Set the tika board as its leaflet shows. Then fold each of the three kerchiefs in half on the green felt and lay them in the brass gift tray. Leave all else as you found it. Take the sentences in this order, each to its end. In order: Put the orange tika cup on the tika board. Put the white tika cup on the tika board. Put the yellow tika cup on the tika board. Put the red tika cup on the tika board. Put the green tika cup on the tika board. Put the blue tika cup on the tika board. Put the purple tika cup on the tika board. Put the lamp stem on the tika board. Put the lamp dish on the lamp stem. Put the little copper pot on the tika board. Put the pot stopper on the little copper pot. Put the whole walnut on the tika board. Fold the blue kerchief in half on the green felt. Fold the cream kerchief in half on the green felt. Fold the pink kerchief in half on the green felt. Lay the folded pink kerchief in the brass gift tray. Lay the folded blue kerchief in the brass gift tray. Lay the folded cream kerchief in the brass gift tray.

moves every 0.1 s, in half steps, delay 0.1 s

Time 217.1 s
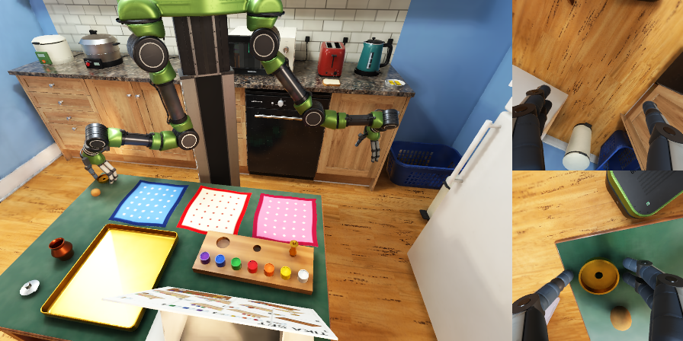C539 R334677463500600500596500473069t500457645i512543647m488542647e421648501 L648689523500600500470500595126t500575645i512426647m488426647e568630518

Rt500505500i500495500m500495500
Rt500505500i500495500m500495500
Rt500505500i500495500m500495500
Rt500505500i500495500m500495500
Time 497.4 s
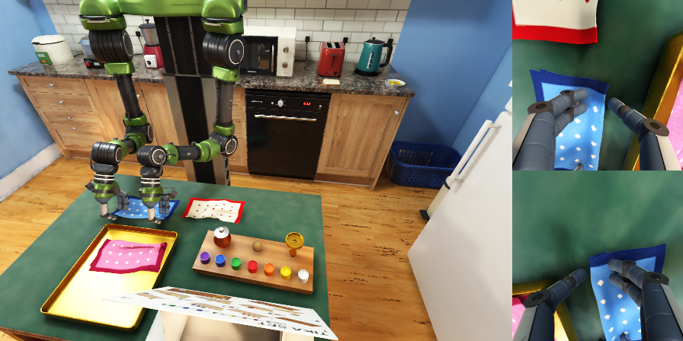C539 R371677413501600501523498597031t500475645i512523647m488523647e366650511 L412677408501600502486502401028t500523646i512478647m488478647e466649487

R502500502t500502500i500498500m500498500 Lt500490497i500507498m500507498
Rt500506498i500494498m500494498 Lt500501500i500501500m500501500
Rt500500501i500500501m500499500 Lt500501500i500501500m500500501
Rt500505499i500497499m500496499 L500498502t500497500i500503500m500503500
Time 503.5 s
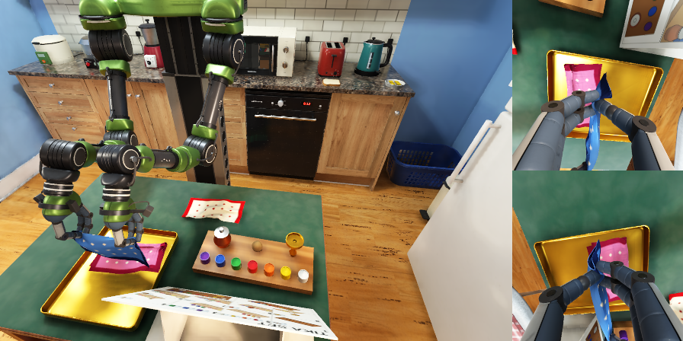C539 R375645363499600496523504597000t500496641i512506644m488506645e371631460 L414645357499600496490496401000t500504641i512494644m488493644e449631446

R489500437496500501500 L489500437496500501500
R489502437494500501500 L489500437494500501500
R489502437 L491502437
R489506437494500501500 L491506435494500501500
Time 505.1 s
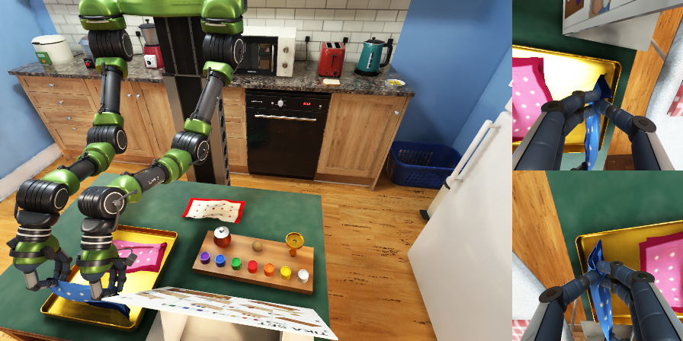C539 R370655335498599487523514596000t500496641i512506644m488506645e370617445 L410655328498599486490486401000t500504641i512494644m488493644e446617432

R505526532502500500500 L505526532502500500500
R505522532504500499500 L506522534504500499500
R506520534506500499500 L506520534506500499500
R506520535508500499500 L506518535508500499500
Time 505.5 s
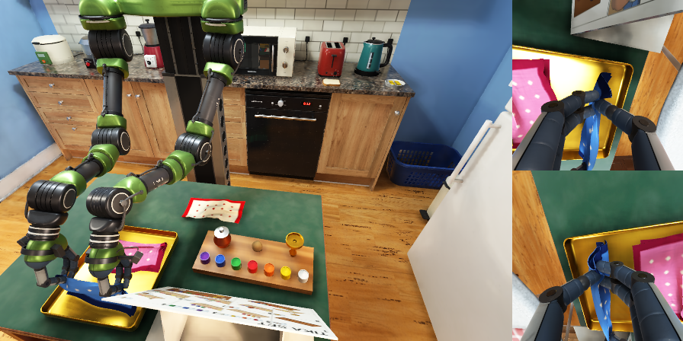C539 R371660340498599488523513597000t500496641i512506644m488506645e370621449 L410660333498599487490487401000t500504641i512494644m488493644e447621436

R506520535508500499500 L506518535508500499500
R506518535508500499500 L506518535508500499500
R506518535506500499500 L504520536506500499500
R506518535506500499500 L504520536506500499500
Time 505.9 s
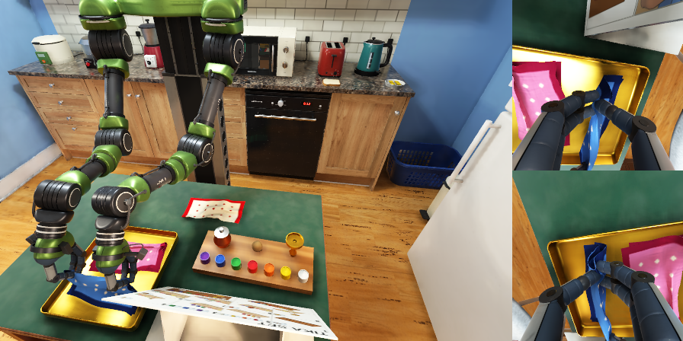C539 R372663345499600492523508597000t500496641i512506644m488506645e370624452 L411663339499600491490491401000t500504641i512494644m488493644e448624439

R506520535506500499500 L506520534506500499500
R506518534506500499500 L506518534506500499500
R506520534506500499500 L506520534506500499500
R506518534506500499500 L506518534506500499500
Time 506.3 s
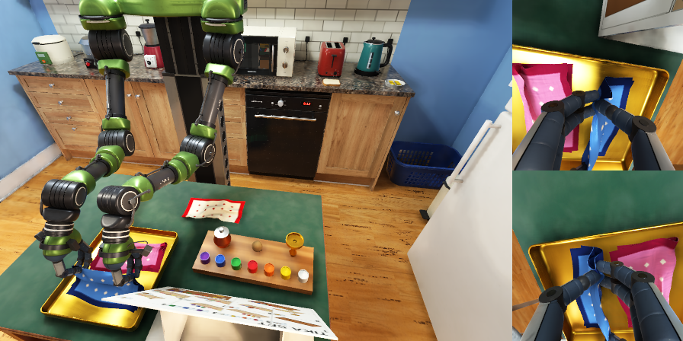C539 R373666350499600494523506597000t500496641i512506644m488506645e370627455 L412666343499600494490494401000t500504641i512494644m488493644e449627442

R504520536506500499500 L506520535506500499500
R504520536506500499500 L506518534506500499500
R506518534506500499500 L506518535506500499500
R506520535 L506520535
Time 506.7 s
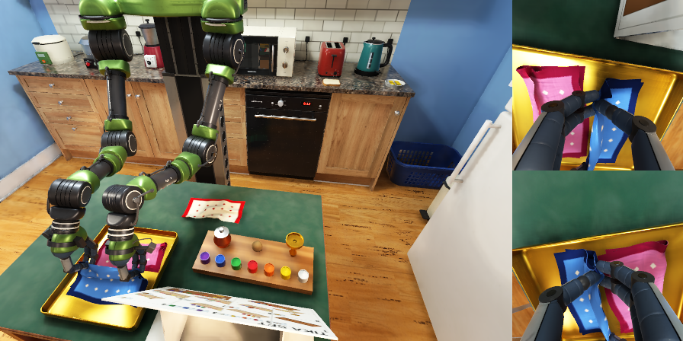C539 R374670356500600498523502597000t500496641i512506644m488506645e370630459 L413670349500600498490498401000t500504641i512494644m488493644e450630445

R506518534504500499500 L506518534504500499500
R505516532 L505516532
R505514530 L505514530
R504508524 L504510524
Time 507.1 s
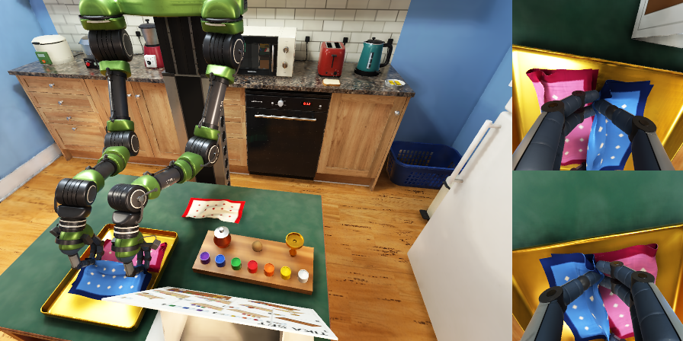C539 R374673360500600500523500597000t500496641i512506644m488506645e370633462 L414673354500600500490500401000t500504641i512494644m488493644e451633449

R503506518 L503508518
R502502510
L501500506
R501500504
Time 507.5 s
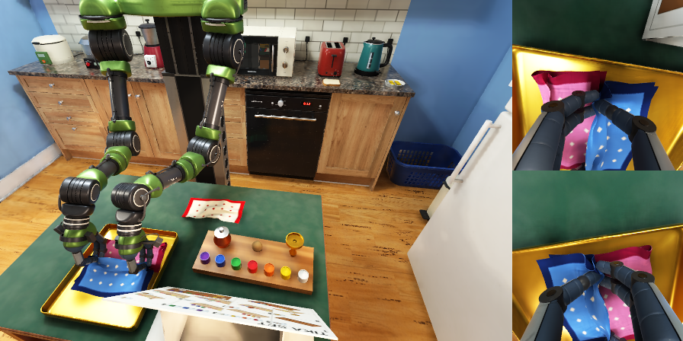C539 R375674363500600500523500597000t500496641i512506644m488506645e371634465 L414674357500600500490500401000t500504641i512494644m488493644e452634451

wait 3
R501500506502500500500t500515492i500487494m500486493 L501498508502500500500t500485492i500514494m500514494
R502500510504500499500t500505498i500496498m500495498 L500500512504500499500t500495498i500505498m500505498
R502500512508500499500t500492503i500505502m500505501 L500498512506500499500t500507502i500495501m500495501
R504498511508500499500t500488504i500509502m500509502 L500498512508500499500t500511504i500491502m500492502
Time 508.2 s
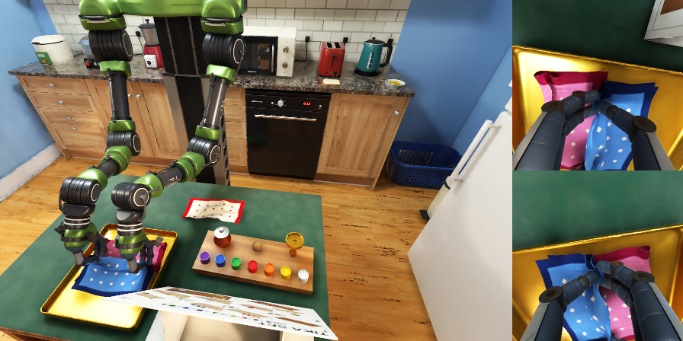C539 R375675364500600501523499597000t500496642i512506644m488506645e371635465 L414674357501600501490501401000t500505642i512494645m488493645e452635451

R504496510508500499500t500483504i500513502m500513502 L502496510508500499500t500516504i500487502m500487502
R502496510508500499500t500489502i500509501m500509501 L502498510508500499500t500511502i500491501m500491501
R502496514508500499500t500495501i500504501 L502496512508500499500t500505500
R503496516m500501500 L502496514t500501500i500499500m500499500
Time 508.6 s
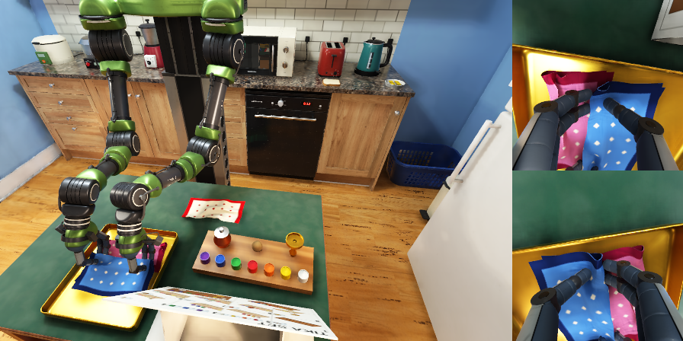C539 R376675365501600505523494597019t500481646i512517646m488517647e371634464 L414674359501600505490505401018t500519646i512483647m488483647e452634451

R503498518506500499500t500501500 L503496516506500499500
R503498520 L501498516
R503498520506500499500 L501498518506500499500
R503498520 L503498518
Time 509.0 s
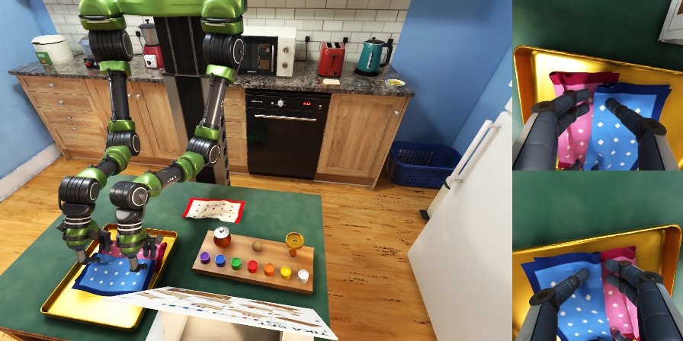C539 R376674368502600509523491597021t500480646i512518647m488518647e371634465 L415674361502600508490509401021t500520646i512482647m488482646e452634451

R503498520506500499500 L503498516506500499500
R503498520 L503498516
R503498520506500499500 L503498516506500499500
R503498520 L503496516
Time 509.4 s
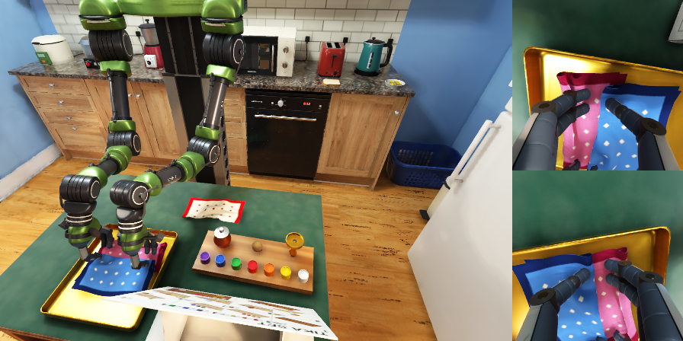C539 R376674371502599511523488597020t500481646i512518647m488518647e371635466 L415674364502599511490511401021t500520646i512482647m488482646e452634451

R503492518 L503492516
R503488516t500499500i500501500m500501500 L503488516502500500500t500501500i500499500m500499500
R502478514 L502480514
R502468512t500497500i500503500m500503500 L502470512t500502500i500497500m500497500
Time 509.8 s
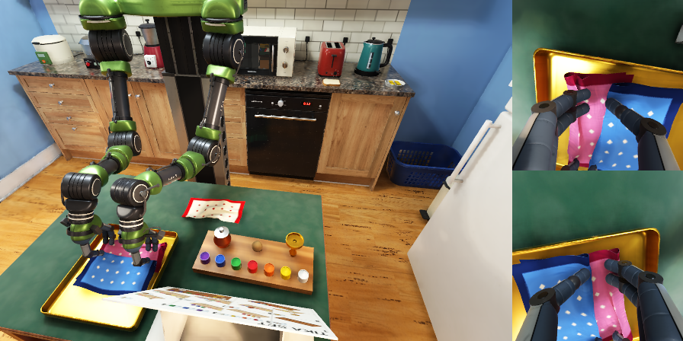C539 R377674373503599513523487596020t500481646i512518647m488518647e371636467 L415673366503599513490513401021t500520646i512482647m488482646e452635452

R502458514494500501500m500502500 L502458512494500501500t500502500i500498500
R503450518490500502500t500497500i500503500m500503500 L503450516488500502500t500504500i500496500m500496500
R504446526482500503500t500497500i500503500m500503500 L504446526482500503500
R506446534478500504500t500497500i500503500m500503500 L506446534478500504500t500504500i500496500m500497500
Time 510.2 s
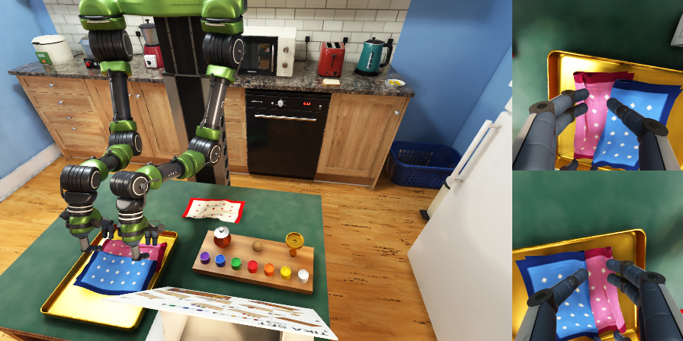C539 R377668375502599511523489597026t500478646i512521647m488521647e371636468 L416668368502599511490511401026t500522646i512479647m488479646e452636453

R507454541476500504500t500496500i500504500m500504500 L507454541476500504500t500503500i500496500m500496500
R508464545476500504500 L508462545476500504500t500503500i500496500m500496500
R507474541480500503500t500497500i500503500m500503500 L507474541480500503500
R506482534485500505500m500502500 L506482535484500503500t500502500
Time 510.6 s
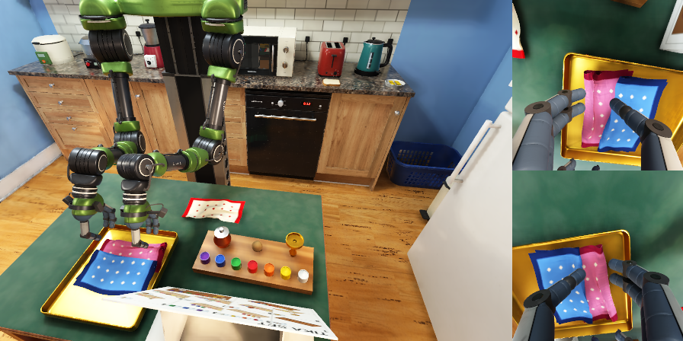C539 R378660380500600499523501597034t500474646i512525647m488525647e371641476 L416660373500600498490498401035t500526646i512474647m488475647e455640461

R504490522
hold
R501498506498500500500
L499498504
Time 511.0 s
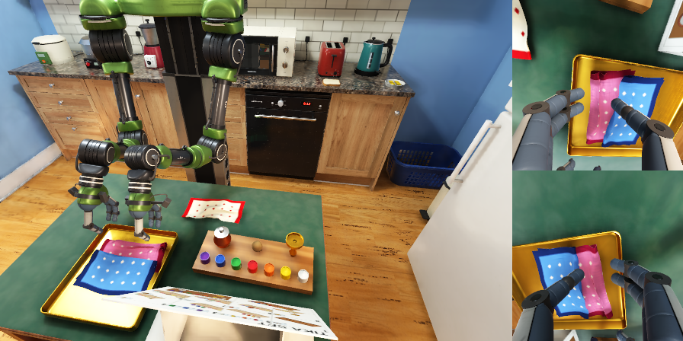C539 R379658384498600492523508597037t500472646i512526647m488527647e371643482 L417658377499600492490492401038t500528646i512473647m488473647e457643467

hold
hold
hold
hold
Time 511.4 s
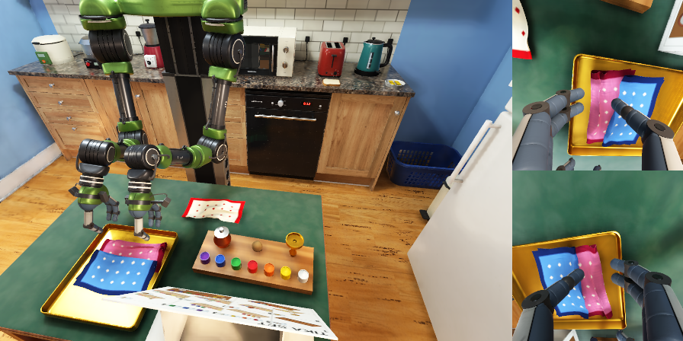C539 R379658385498600491523509597038t500472646i512526647m488527647e371643483 L417658377499600492490491401038t500528646i512473647m488473647e457643467

B498503500
B494511500
B488522501
B481533501
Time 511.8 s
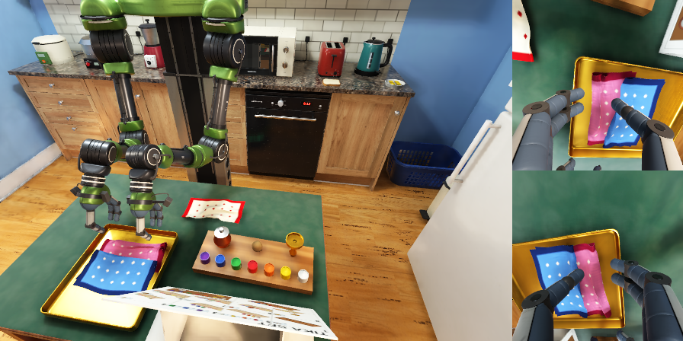C539 R381659385499600492523508597038t500472646i512526647m488527647e373643483 L419658378499600492490492401038t500528646i512473647m488473647e459643468

B476542501
B472549501
B469553502
B468555502
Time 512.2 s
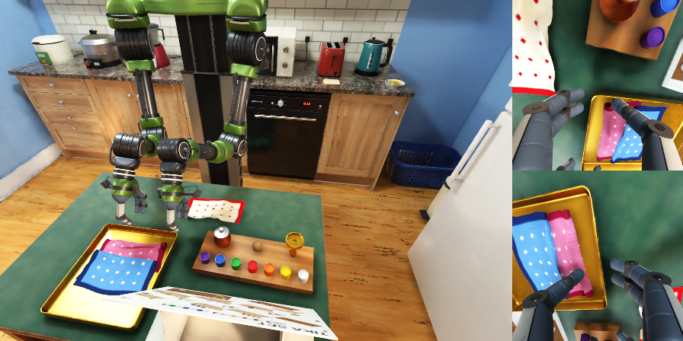C539 R403658393499600491522509597038t500472646i512526647m488527647e392643490 L441658386499600492490492401038t500528646i512473647m488473647e478643475

B469554502
L500500500 B471551502
B474545502
B479537501
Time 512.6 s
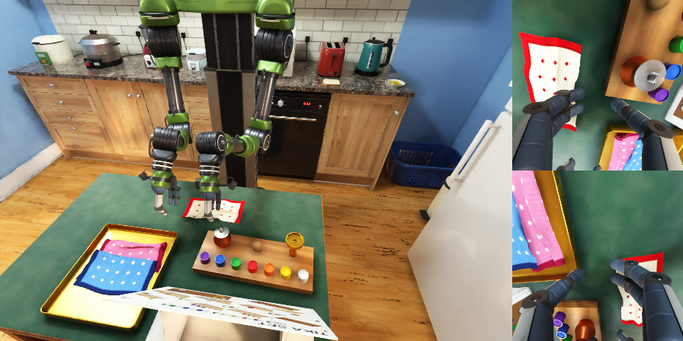C539 R426658401498600491522509597038t500472646i512526647m488527647e417643499 L464658394499600492491492401038t500528646i512473647m488473647e503643484

B484527500
B490517500
hold
R494500501
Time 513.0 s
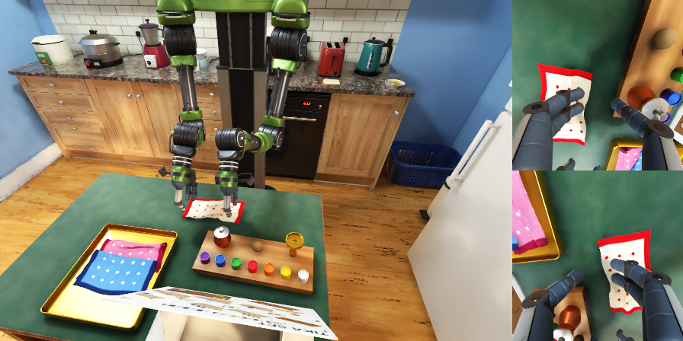C539 R440658406498600491522509597038t500472646i512526647m488527647e431643504 L479658399499600492491491401038t500528646i512473647m488473647e517643489

hold
hold
hold
hold
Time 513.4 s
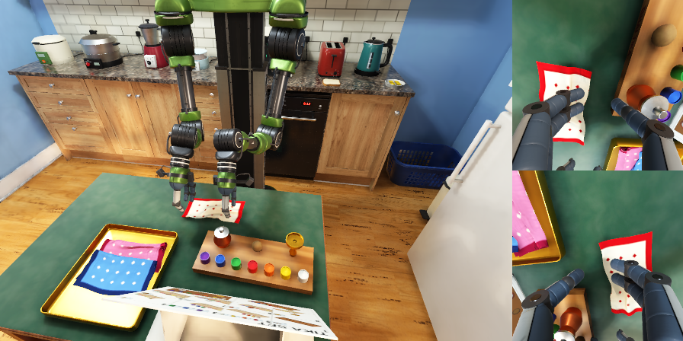C539 R439658406499600492522509597038t500472646i512526647m488527647e431643504 L477658399499600492491492401038t500528646i512473647m488473647e517643489

hold
hold
hold
hold
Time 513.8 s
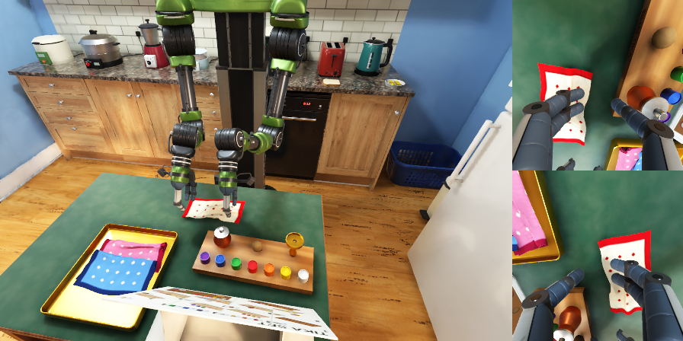C539 R440658406499600491522509597038t500472646i512526647m488527647e431643504 L478658399499600492491492401038t500528646i512473647m488473647e517643489

hold
R501502504502500500500 L501504504502502500500t500499500i500501500
R499508504504502499500t500502500i500499500m500499500 L499510508
R499518504504500499500 L500520510504504499500t500495498i500503499m500503499
R497526505506498499500 L498526512506502499500t500497500i500502500m500503500
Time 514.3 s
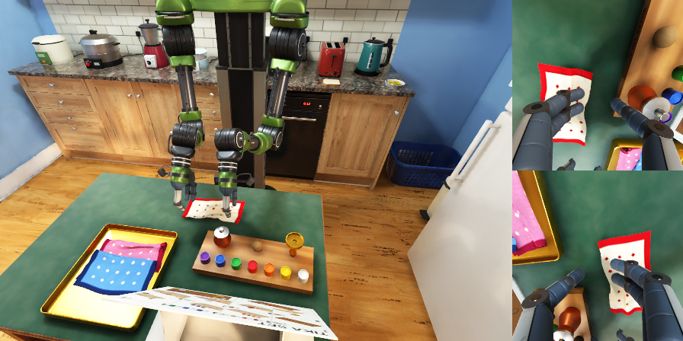C539 R439659406499600492522508597037t500472646i512526647m488527647e431643504 L478659399499600492490492401037t500528646i512473647m488473647e517643489

R497532507506496499500t500505499i500496499m500497500 L498530512506502499500t500496499i500503499
R497534507506496499500t500502500i500497500 L498532512506502499500t500499500i500502500m500502500
R499534508506496499500t500504499i500496499m500497499 L498534512506502499500t500497499i500503499m500503499
R499534508506496499500t500501500i500499500m500498500 L500534512506502499500t500500501i500502500m500502500
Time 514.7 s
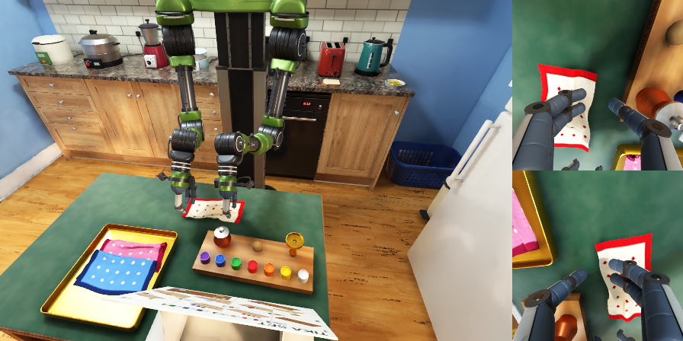C539 R439663407499600495521505598031t500476645i512524647m488524647e430644505 L478663401500600495489495401031t500524645i512476646m488476646e518644491

R499534506506496499500 L500534512506502499500t500498500m500502500
R497536507506498499500m500501500 L500536510t500500501i500501501m500501501
R497536507506498499500i500499500m500499500 L497536509504500499500t500497499i500502500m500502500
R497536507506498499500 L497536509504500501500t500499500i500501500m500501500
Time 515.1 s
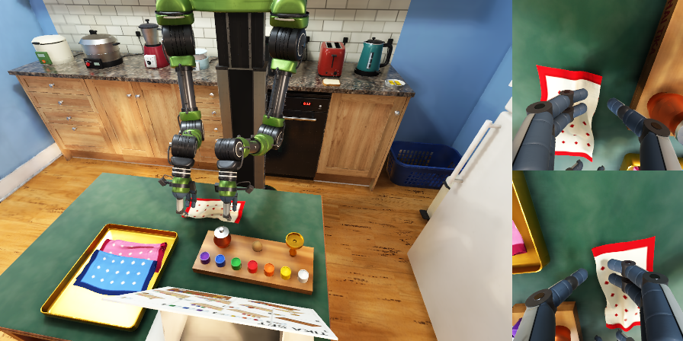C539 R439669408500600499519501598028t500477645i512522647m488523647e430644506 L477669403500600499488499401027t500523645i512478646m488478646e518644492

R499534504506498499500t500504499i500497499m500497499 L499532506504500499500t500497499i500502499m500502499
R501530504506498499500t500501500i500499500m500499500 L501530504504500499500t500501500i500500501m500500501
R500520502t500503500i500498500m500498500 L500520502t500501501i500500501m500500501
R500512502t500499501i500500501m500500501 L500514502
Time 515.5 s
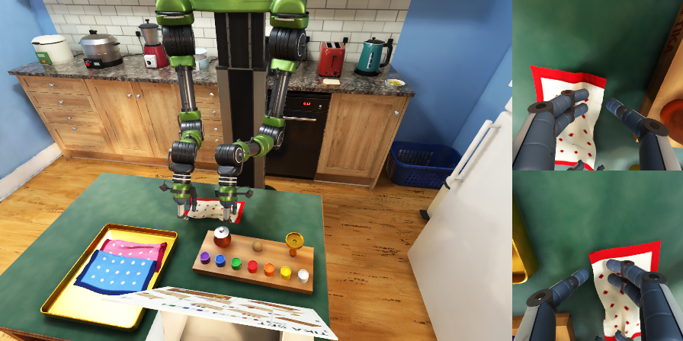C539 R438675408500600502518498598025t500479645i512521646m488521646e429644506 L477675404500600501488501401024t500521645i512479646m488479646e519644493

R500506502t500499500 L500508502
R500504502i500501500 L500506502
R500504502
hold
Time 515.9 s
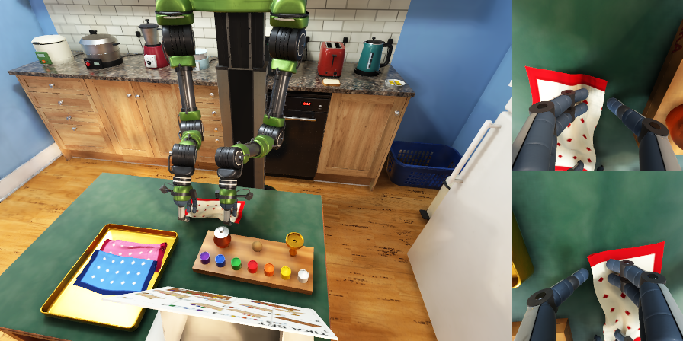C539 R438677409501600503517497598026t500478645i512521647m488521647e429644506 L477677404500600502488502401026t500522646i512479647m488479647e519645493

hold
Rm500499500 L500500502t500499499i500501499m500502499
Rt500504499i500497499m500496499 Lt500495499i500504499m500504499
R500498502t500502500i500497500m500497500 Lt500499500i500501500m500501500
Rt500504499i500497499m500496499 Lt500497499i500503499m500503499
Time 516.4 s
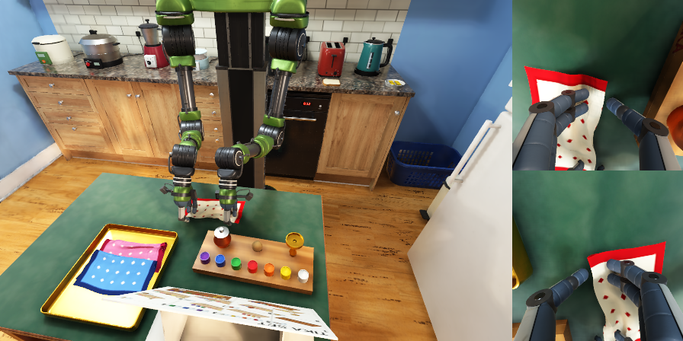C539 R438677409501600503517497598025t500479645i512521646m488520647e429644506 L477677404500600502488502401023t500521645i512480646m488480647e519645493

Rt500508497i500493498m500493498 Lt500498500i500502500m500503500
Rt500501500i500499500m500499500 Lt500497499m500503499
R501498504t500505499i500496499m500495499 Lt500492497i500506498m500507498
Rt500498502i500501501m500501501 Lt500499500i500501500m500501500
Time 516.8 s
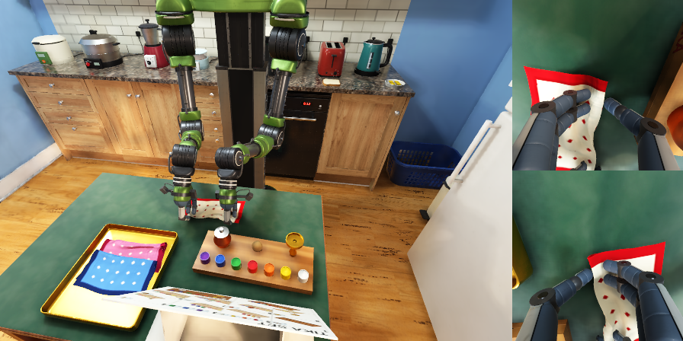C539 R438677409501600503517497598013t500485643i512516645m488515645e429644506 L477677404500600502488502401018t500518645i512482646m488483646e519645493

Rt500502500i500498500m500498500 Lt500495499i500505499m500504499
Rt500497502i500501502m500502501 Lt500503502i500499501m500499501
Rt500501501i500498501m500499501 Lt500497499i500503499m500503499
Rt500502500i500499500m500498500 Lt500502501i500499501m500499501
Rt500501500i500498500m500499500 Lt500496499i500503499m500503499
Rt500503499i500497499m500497499 Lt500501501i500500501m500499501
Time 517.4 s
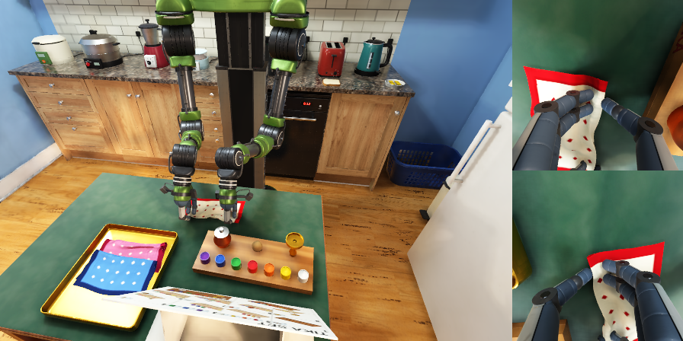C539 R438677409501600503517497598012t500485645i512514646m488514647e429644507 L477677404500600502488502401010t500514644i512486646m488487646e519645493

Rt500506498i500495498m500495498 Lt500499500i500501500m500501500
Lt500502501i500499501m500499501
Rt500505498i500496499m500496499 Lt500498500i500501500m500502500
R502498502t500507497i500494498m500494498 L498498502t500499501i500502501m500501501
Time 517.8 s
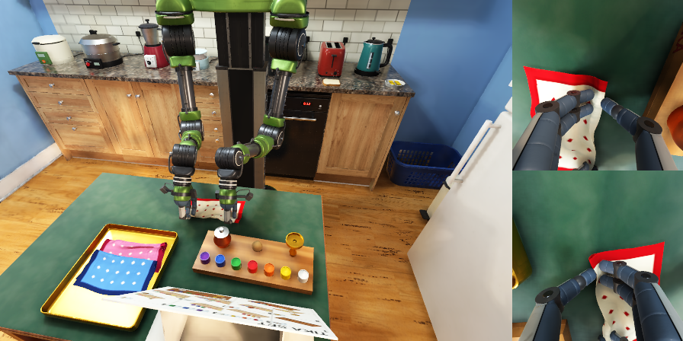C539 R438677409501600503517497598003t500490644i512511645m488510645e429644507 L477677404500600502488502401009t500513644i512487646m488487646e519645493

R503498504 Lt500497499i500503499m500503499
Ri500496499 Lt500491496i500508497m500508497
Rt500505498i500495499m500496499 Lt500486493i500512495m500512495
Rt500513493i500489495m500489495 Lt500481490i500516493m500516493
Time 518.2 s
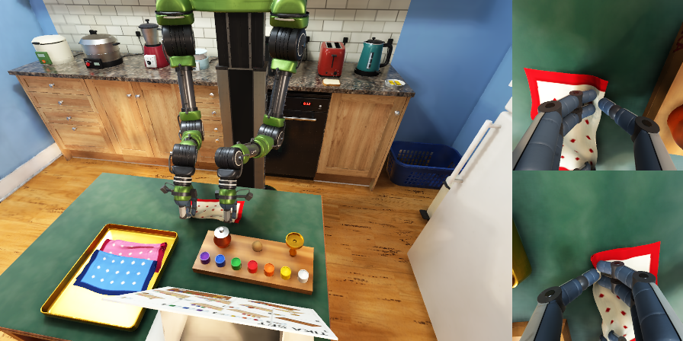C539 R439677409501600503517497598000t500494642i512507644m488506644e429644507 L477677404500600502488502401002t500510644i512490645m488490645e519645493

Rt500518490i500485493m500485493 Lt500481490i500516493m500515493
Ri500485493 Lm500515493
R500500502i500485493 Lt500481490
Lt500481489
Li500516492m500516492
Rt500518490
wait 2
R501494504i500485493 L501494504
R501488504m500485493 L501488504
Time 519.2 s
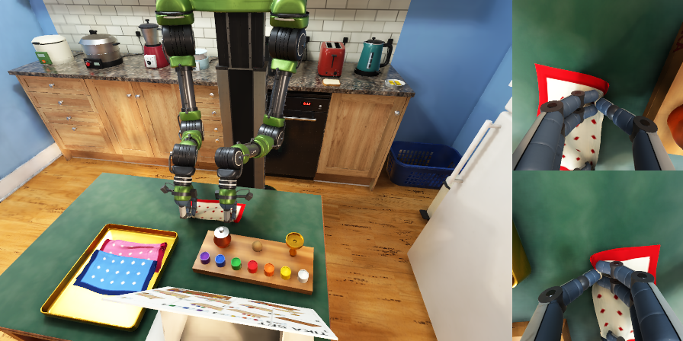C539 R439677409501600503517497598000t500495642i512506644m488505644e429644507 L477677404500600502488502401000t500506642i512493645m488493644e519645493

R501478506 L501478506
R501470508498502500500 L501468508
R502460510 L502460510
R502454514498502500500i500485493 L502456512
